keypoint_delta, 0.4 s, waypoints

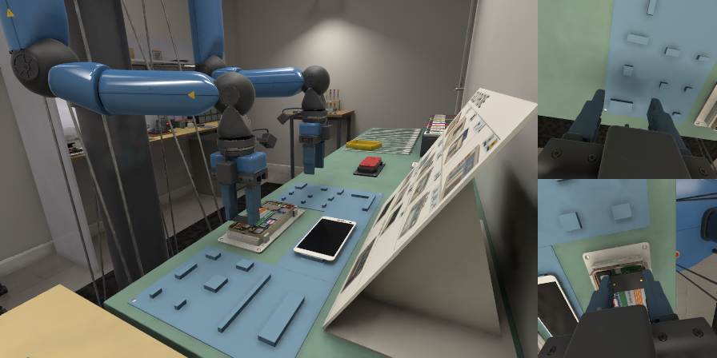R -61 235 514, 0 100 0, -87 0 50, 41. L 116 216 772, 0 100 0, -50 0 -87, 59. Base. Camera 282, -1 30 95, 100 4 0

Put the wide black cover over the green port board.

R500509500496501504503500499 L500500500 B500500500
